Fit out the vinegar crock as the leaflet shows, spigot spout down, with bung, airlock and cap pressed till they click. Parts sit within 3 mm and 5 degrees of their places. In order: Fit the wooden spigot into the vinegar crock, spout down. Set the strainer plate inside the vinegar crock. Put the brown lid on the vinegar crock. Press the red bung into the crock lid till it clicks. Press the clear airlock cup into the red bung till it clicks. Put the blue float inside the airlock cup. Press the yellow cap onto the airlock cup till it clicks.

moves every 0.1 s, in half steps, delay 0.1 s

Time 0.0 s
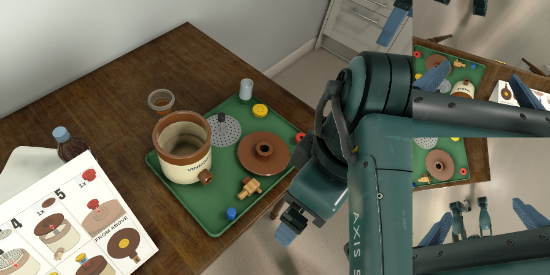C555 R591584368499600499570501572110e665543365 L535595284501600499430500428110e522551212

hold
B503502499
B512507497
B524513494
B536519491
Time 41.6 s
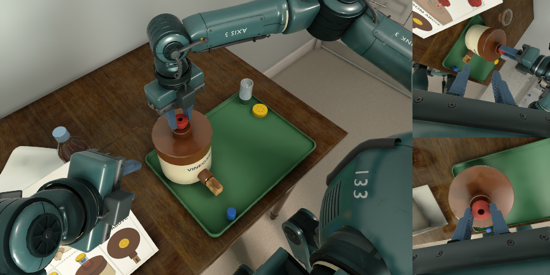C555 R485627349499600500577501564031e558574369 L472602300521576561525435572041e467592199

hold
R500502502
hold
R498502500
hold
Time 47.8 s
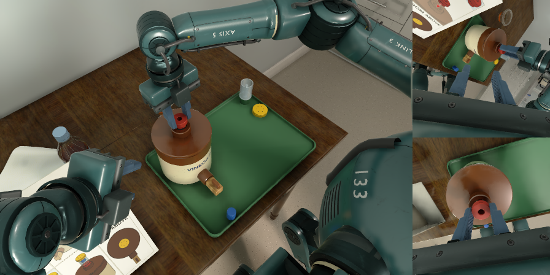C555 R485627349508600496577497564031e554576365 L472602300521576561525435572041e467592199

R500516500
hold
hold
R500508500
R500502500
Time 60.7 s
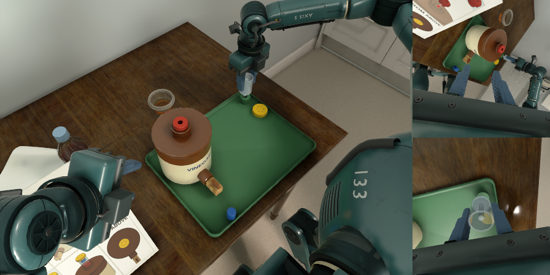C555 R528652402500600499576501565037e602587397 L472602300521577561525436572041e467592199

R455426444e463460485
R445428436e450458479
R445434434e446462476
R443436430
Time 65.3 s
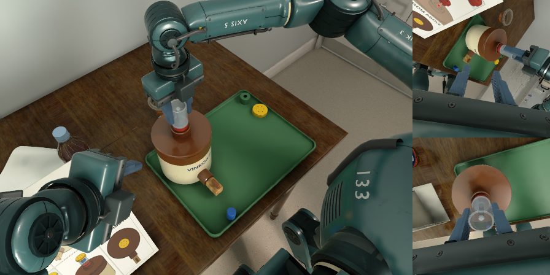C555 R485622349499600498576502564037e557571368 L472602300521577561525436572041e467592199

R500494500498500498500
R500492500
R500492500
hold
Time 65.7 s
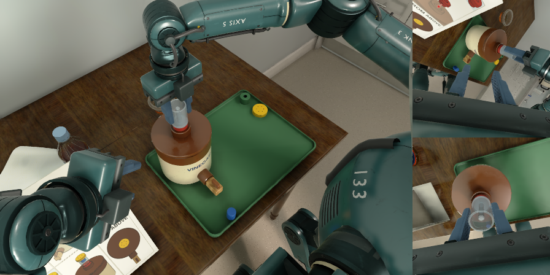C555 R485622349500600497576502564037e557571367 L471602300521577561525436572041e467592199

hold
R502496502
hold
R502500502
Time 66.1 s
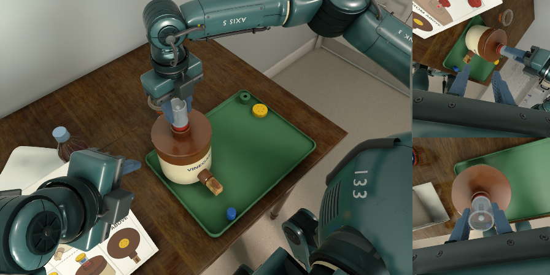C555 R485621349500600497576502565037e557571368 L471602300521577561525436572041e467592199

R500504502
R500504502
R500500500500500500519
hold
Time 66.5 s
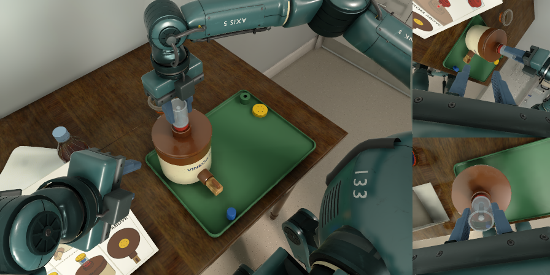C555 R485622349500600497576502564037e558571368 L472602300521577561525436572041e467592199

hold
hold
R500498500
R500486500
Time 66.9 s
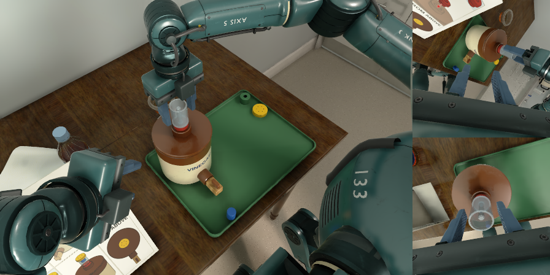C555 R485622349500600497576502564056e558571368 L472602300521577561525436572041e467592199

R502470498
R505452491
R513446482
R528480459
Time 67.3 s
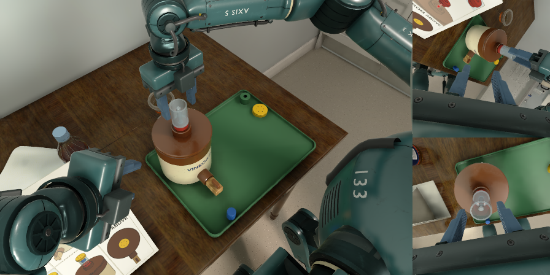C555 R486614348500600497576502564056e558568367 L472602300521577561525436572041e467592199

R543528439502500500496
R550560429e518502522
R548566432500500500497e513506516
R544570434
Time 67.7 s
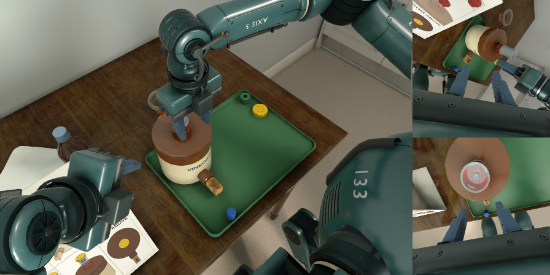C555 R496622334500600498576501564049e562567370 L472602300521577561525436572041e467592199

R545572436500500500500
R543574439
R543576439500500500496
R541580441
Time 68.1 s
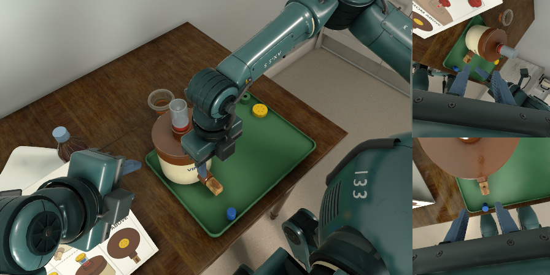C555 R505636322500600498577501564045e561570371 L472602300521577561525436572041e467592199

R538582444
R531580453500500502500e477524483
R525576464e479522483
R515562479
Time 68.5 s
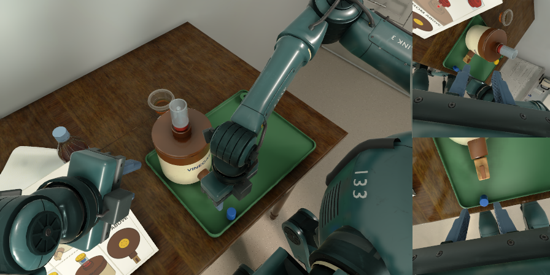C555 R512653312499600499577501564045e557575368 L472602300521577561525436572041e467592199

R505544493
R500520500
R500506500
hold
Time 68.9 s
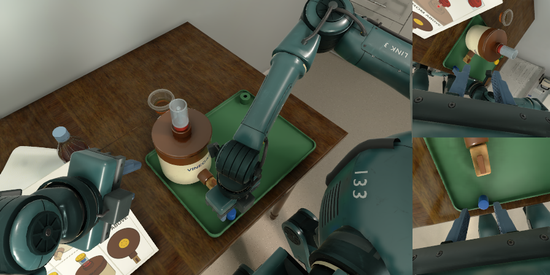C555 R513661310499600499577501564045e554579367 L472602300521577561525436572041e467592199

hold
R503510504500498500500
R507522505
R507528505
R502526502
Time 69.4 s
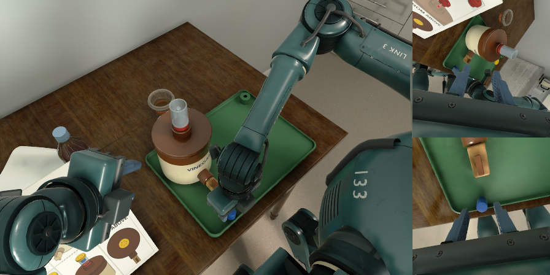C555 R514664311499600499576501565045e554580367 L472602300521577561525436572041e467592199

R500518500
hold
hold
R500498500500500500474
hold
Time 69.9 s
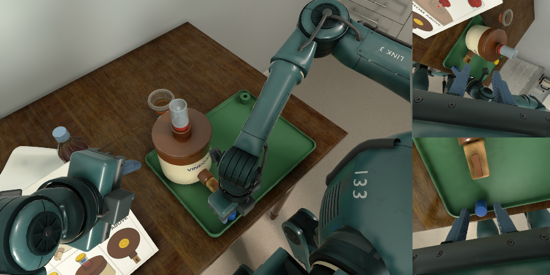C555 R514667311500600499576501565045e554582367 L472602300521577561525436572041e467592199

hold
hold
hold
hold
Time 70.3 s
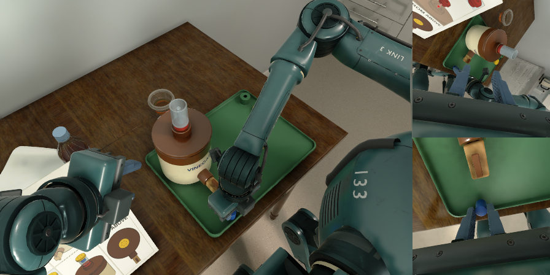C555 R514667311500600499576501565021e554582367 L472602300521577561525436572041e467592199

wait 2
R500484500
R498462500
R495432505
R492412511
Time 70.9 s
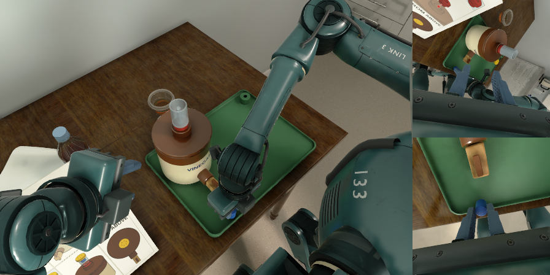C555 R514663311499600499576501565021e555580367 L472602300521577561525436572041e467592199

R485398523
R477394532
R470398541
R465402548
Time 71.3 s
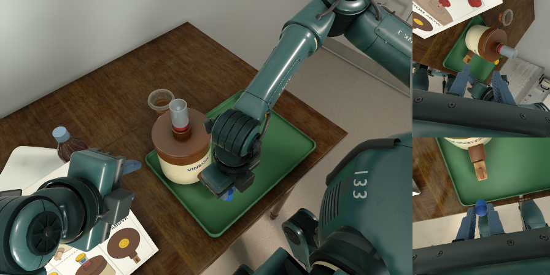C555 R511642315499600499576501565021e560571370 L472602300521577561525436572041e467592199

R462406553500500498500
R458410555
R455412560e504470487
R453418562
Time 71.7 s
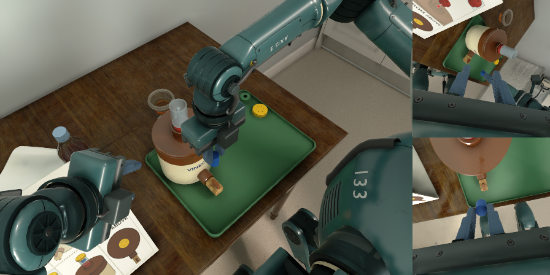C555 R503622326500600498576501565021e563565371 L472602300521577561525436572041e467592199

R452420566502502500500
R450426569
R448440571
R450460569
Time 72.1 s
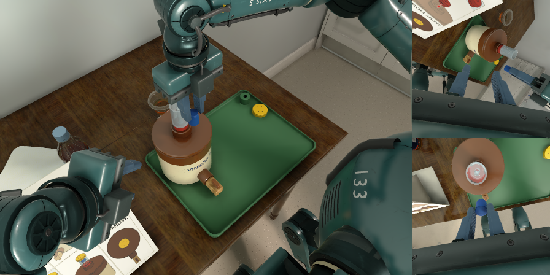C555 R493605339500600499576501565021e561561366 L472602300521577561525436572041e467592199

R467494546
R485522519
R495524505
hold
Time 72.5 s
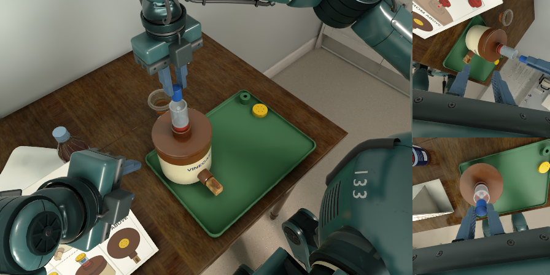C555 R485602349500600499576501565021e557562362 L472602300521577561525436572041e467592199

hold
hold
R500510500
R502520500
R502524502
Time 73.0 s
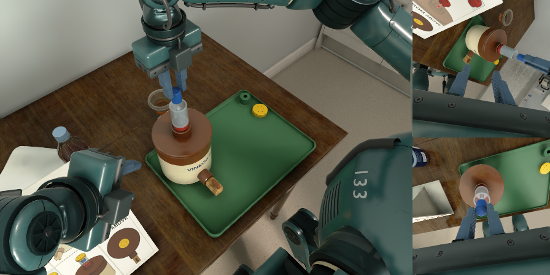C555 R485604349500600499576501564021e557563363 L472602300521577561525436572041e467592199

R500522502
R500522500
R500524500
R500524500
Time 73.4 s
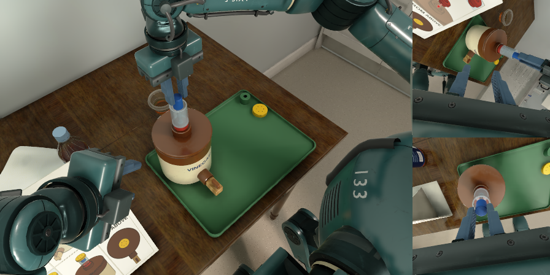C555 R485609349500600499576501564021e558565364 L472602300521577561525436572041e467592199

R500522500
R500514500
R500506500500500502511
hold
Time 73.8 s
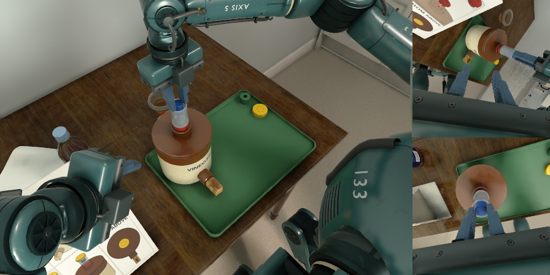C555 R485613349500600499576501564021e558567366 L472602300521577561525436572041e467592199

hold
hold
hold
hold
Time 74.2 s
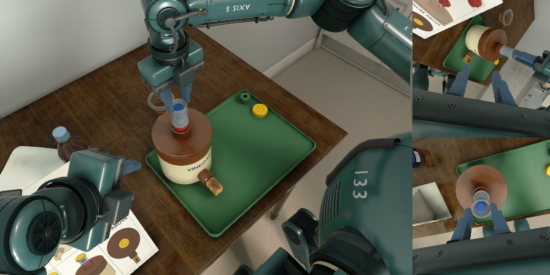C555 R485613349499600499576501564032e558567366 L472602300521577561525436572041e467592199

hold
R500484500
R505468505
R530470522
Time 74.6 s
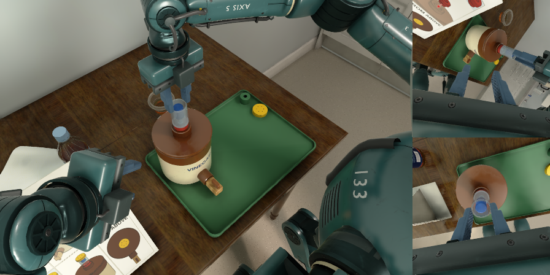C555 R485612349499600499576501564032e558567366 L472602300521577561525436572041e467592199

R555488542500500498507
R572514558e571494566
R576538561500500500512
R576554561
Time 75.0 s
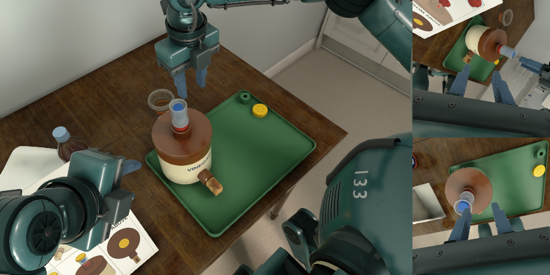C555 R495609357499600499576501564039e567564374 L472602300521577561525436572041e467592199

R576562559500500500508
R574564557
R571566556500500498507
R569568554
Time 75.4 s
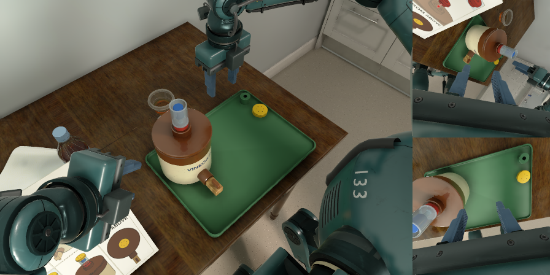C555 R513623371499600499577501564058e588571390 L472602300521577561525436572041e467592199

R569570554500498498506
R567572552e569530526
R565574551500500500503
R565576551
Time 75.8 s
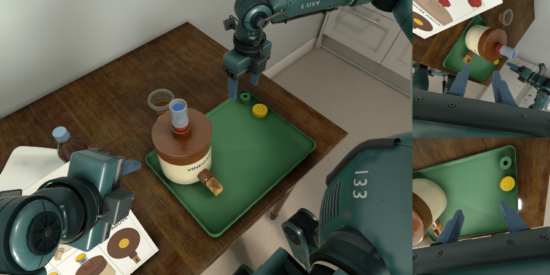C555 R526637381499600499576501565067e599577395 L472602300521577561525436572041e467592199

R564580549
R555578540502500498500
R546578533
R525562520
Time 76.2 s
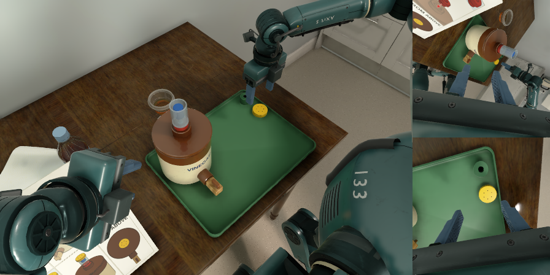C555 R538653390500600499576501565070e612585398 L472602300521577561525436572041e467592199

R507546507
R500524500
hold
hold
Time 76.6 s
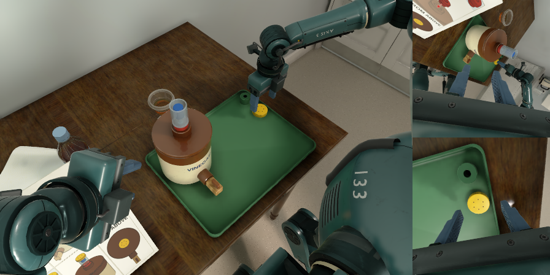C555 R542664393500600500576500565070e613590399 L471602300521577561525436572041e467592199

R496514499
R491528495e486508500
R493536495e488506500
R496530499e490508500
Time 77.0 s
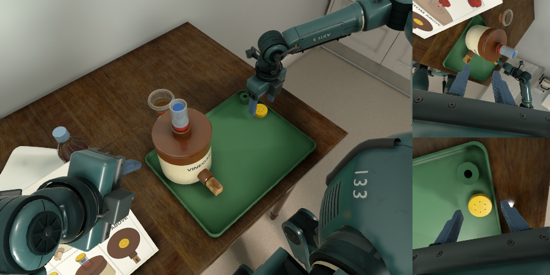C555 R541667392500600499576500565070e612591399 L472602300521577561525436572041e467592199

R500520500
hold
hold
R500500500500500500460
R500500500500500500460
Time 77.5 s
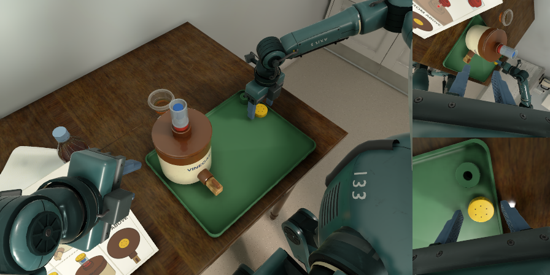C555 R540671392500600500576500565070e611592399 L472602300521577561525436572041e467592200

R500500500500500500460
R498498498498500502460
R491498493498498502460
R491498491498498502460
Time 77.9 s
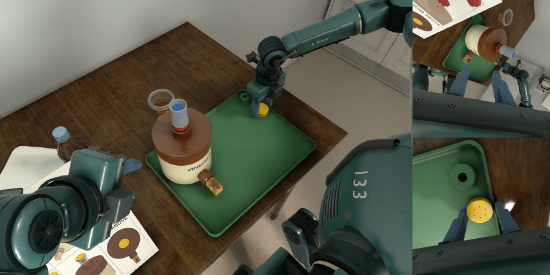C555 R542671393501600500577500564050e611592399 L472602300521577561525436572041e467592200

R491498491498500502460
R490498489499500504460
hold
hold
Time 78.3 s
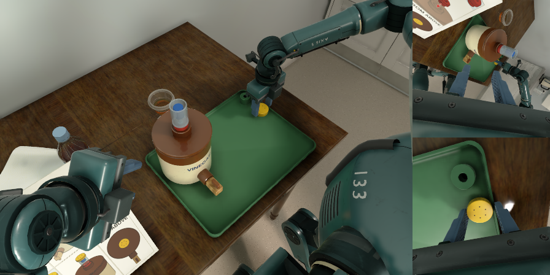C555 R542671394501600501576499565049e611592399 L472602300521577561525436572041e467592200

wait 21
R490498489496500503500
hold
hold
hold
hold
hold
hold
hold
hold
hold
hold
hold
hold
hold
hold
hold
hold
hold
hold
